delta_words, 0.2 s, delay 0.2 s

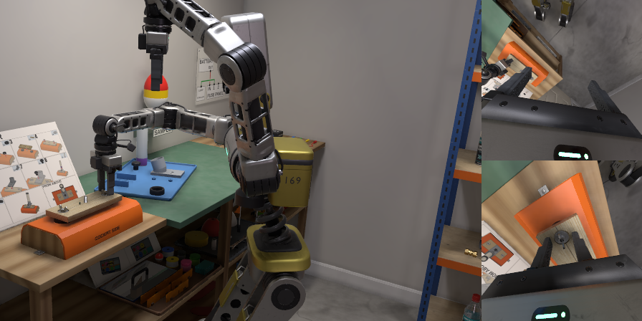R -392 579 1577, 1 100 0, 72 -1 -69, 40. L -192 181 1270, 0 100 0, 10 0 -100, 110. Base. Camera 696, 2 28 96, 100 -7 0

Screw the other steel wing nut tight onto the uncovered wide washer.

R tipaway 0 close 40 B500500500
